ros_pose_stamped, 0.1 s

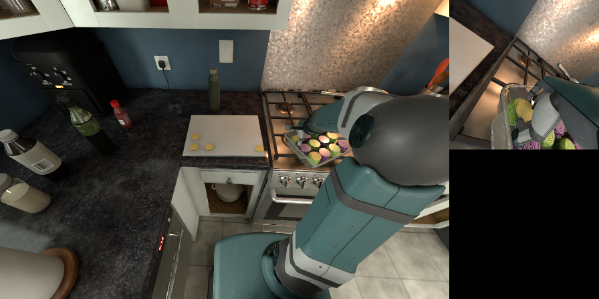R 532 -153 994, 0 0 -100, 94 -34 0, 28, tips 15 18 107, 16 77 108, 6 45 64. Base. Head 0 50. Camera 17 173 1539, 64 0 -77, 0 -100 0
pose: {position: {x: 0.5321, y: -0.1531, z: 0.9936}, orientation: {x: -0.818, y: -0.576, z: 0.000, w: 0.001}}
gripper: {position: 0.0281}
thumb: {thumb_x: 0.0148, thumb_y: 0.0175, thumb_z: 0.1065}
index: {index_x: 0.0161, index_y: 0.0765, index_z: 0.1075}
middle: {middle_x: 0.0064, middle_y: 0.0447, middle_z: 0.0640}
base: {forward: 0.0000, left: 0.0000, turn_left: 0.000}
head: {pan: 0.002, tilt: 0.873}

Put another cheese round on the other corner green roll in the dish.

pose: {position: {x: 0.5312, y: -0.1531, z: 1.0115}, orientation: {x: -0.819, y: -0.574, z: 0.002, w: -0.001}}
gripper: {position: 0.0291}
thumb: {thumb_x: 0.0164, thumb_y: 0.0159, thumb_z: 0.1064}
index: {index_x: 0.0157, index_y: 0.0766, index_z: 0.1075}
middle: {middle_x: 0.0064, middle_y: 0.0447, middle_z: 0.0639}
